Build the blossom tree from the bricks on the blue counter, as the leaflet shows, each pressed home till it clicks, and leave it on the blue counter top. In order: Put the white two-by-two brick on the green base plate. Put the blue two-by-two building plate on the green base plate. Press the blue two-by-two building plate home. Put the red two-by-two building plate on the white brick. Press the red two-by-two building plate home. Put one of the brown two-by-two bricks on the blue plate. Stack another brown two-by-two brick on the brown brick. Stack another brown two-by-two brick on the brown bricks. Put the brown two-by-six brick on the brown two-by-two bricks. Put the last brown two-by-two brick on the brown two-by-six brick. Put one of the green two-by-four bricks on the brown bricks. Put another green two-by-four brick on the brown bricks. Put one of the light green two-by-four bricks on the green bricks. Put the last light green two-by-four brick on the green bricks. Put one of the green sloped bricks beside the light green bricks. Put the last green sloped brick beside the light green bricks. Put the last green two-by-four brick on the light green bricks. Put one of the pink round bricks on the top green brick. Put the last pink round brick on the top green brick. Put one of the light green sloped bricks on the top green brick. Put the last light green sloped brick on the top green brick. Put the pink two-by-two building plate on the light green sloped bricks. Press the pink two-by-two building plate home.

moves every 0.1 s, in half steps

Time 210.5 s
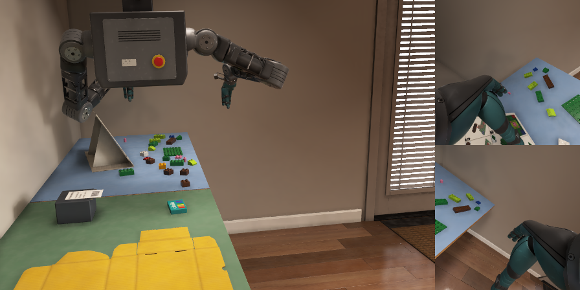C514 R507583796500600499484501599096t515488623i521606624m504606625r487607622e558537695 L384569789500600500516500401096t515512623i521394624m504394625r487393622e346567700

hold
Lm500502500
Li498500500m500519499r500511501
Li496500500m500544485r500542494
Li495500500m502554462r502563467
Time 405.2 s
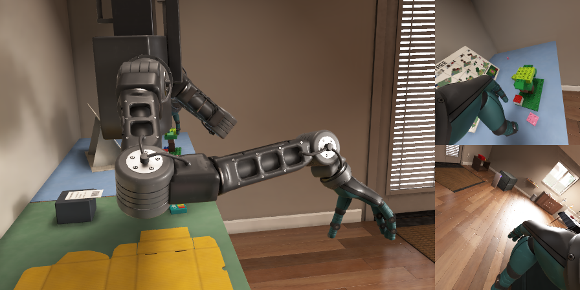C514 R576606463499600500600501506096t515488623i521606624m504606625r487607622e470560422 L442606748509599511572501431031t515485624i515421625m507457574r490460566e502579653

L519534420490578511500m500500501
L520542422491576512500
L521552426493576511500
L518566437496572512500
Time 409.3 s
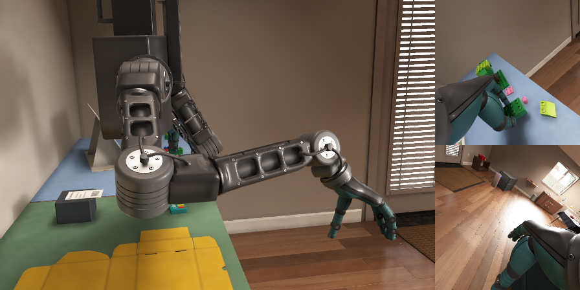C514 R576606462499600500600501506096t515488623i521606624m504606625r487607622e470560422 L446619733499600501502501400015t515475624i515433625m507456566r490459558e488596632

L480390594500498500500m500500497r500499498e481472624
L475410613500498500500
L474426626500498500500
L473438633500498500500i502514496m500499498r500499499
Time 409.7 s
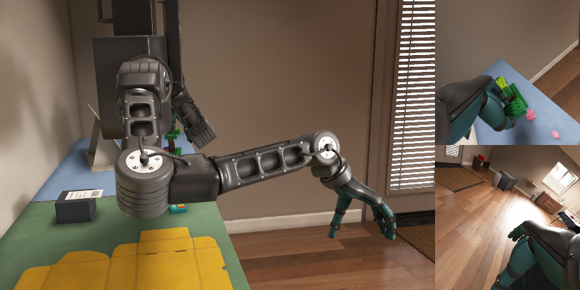C514 R576606462499600500600501506096t515488623i521606624m504606625r487607622e470560422 L442604753499600501503501400015t515475624i515433625m507456564r490459557e482590657

L471444637
L472456634501498502500
L475474628
L482500598
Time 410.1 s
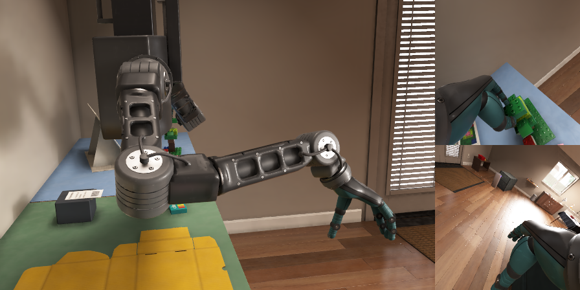C514 R576606463499600500600501506096t515488623i521606624m504606625r487607622e470560422 L435594783498600500504500400015t515475624i515433625m507455563r490458556e470576679

L488526554
L497536518
hold
L502508499502498499500
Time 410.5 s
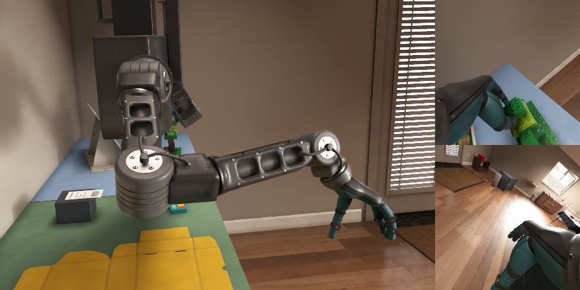C514 R576606462499600500600501506096t515488623i521606624m504606625r487607622e470560422 L434599787498600501504501400015t515475624i515433625m507455563r490458556e466573682

hold
hold
hold
hold
hold
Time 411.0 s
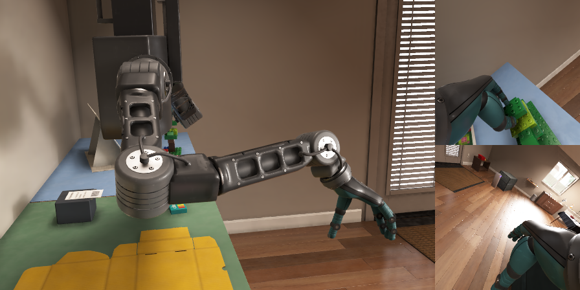C514 R576606462499600500600501506096t515488623i521606624m504606625r487607622e470560422 L434599787499600501505501400015t515475624i515433625m507455563r490458556e467573682

L499508498502500499500
L499516498
L499524498
L500524500
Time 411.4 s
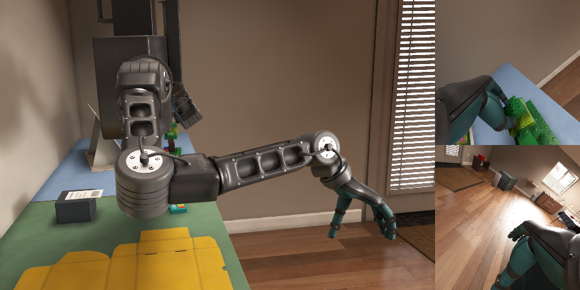C514 R576606462499600500600501506096t515488623i521606624m504606625r487607622e470560422 L434601787499600502505502400015t515475624i515433625m507455563r490458556e467574681

L498520501
L498514504
L498510504
L499508503
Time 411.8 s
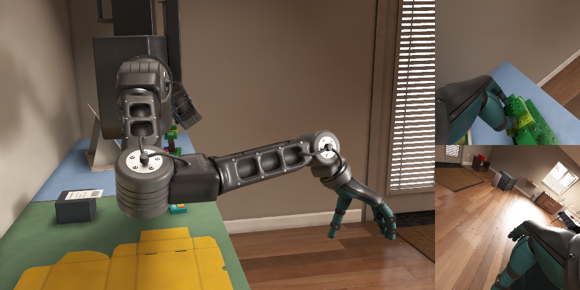C514 R576606463499600500600501506096t515488623i521606624m504606625r487607622e470560422 L434605787499600502505502400015t515475624i515433625m507455563r490458556e466575681

L500506500
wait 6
L501512497499500498500t503477492i504523492m500500501r500499501
L500522493t504464485i506534484
L503528489t504463484i506536483
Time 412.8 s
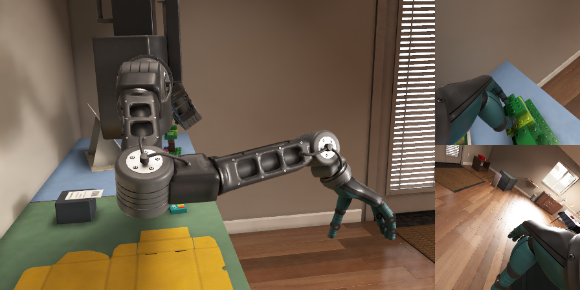C514 R576606463499600500600501506096t515488623i521606624m504606625r487607622e470560422 L434605787500600502506502400014t516474624i516434625m507455563r490457557e466575681

L505536485t504463484r500500499
L507542484m500500499
L506544482t504463484i507537482
L506542482
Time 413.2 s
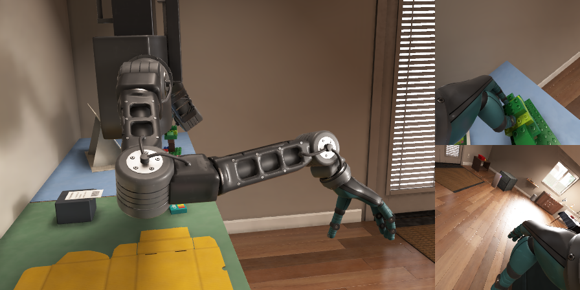C514 R576606463499600501600501506096t515488623i521606624m504606625r487607622e470560422 L434607787500600503506503400014t516473623i515434625m507455563r490457556e467577679

L506542482
hold
hold
L504530488t502481495i503520494
L503518493t500501500i500501500
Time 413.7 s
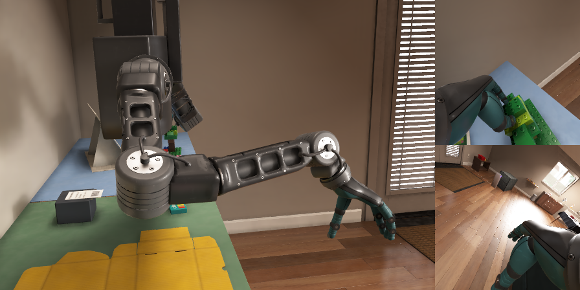C514 R576607463499600501600501506096t515488623i521606624m504606625r487607622e470560422 L434607787500600503506503400014t515473624i515432625m507455562r490457556e467577679

L501508497t500502500i500498500
L500500500t500504500i500497500
L498494504t500509500i500492500m500501503r500501502
L498488504i500492500m500501506r500502506
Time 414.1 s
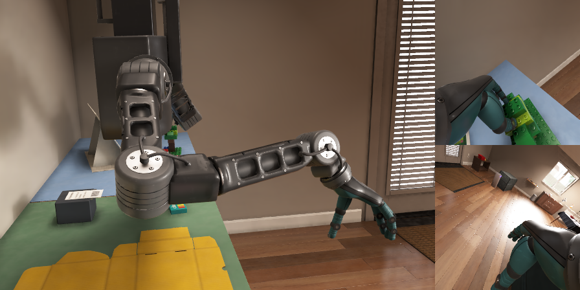C514 R576606462499600500600501506096t515488623i521606624m504606625r487607622e470560422 L434606787500600501505501400024t515480624i515426625m507456564r490458557e466575681

L497466502t500505501i500495500r500502508
L490448499t500496501i500505500m499500509r500501508
L447468497500506500500t500489499i501511499m499500506r500501504
L407514493498512501500t500496500i500504500m500500505r500500502
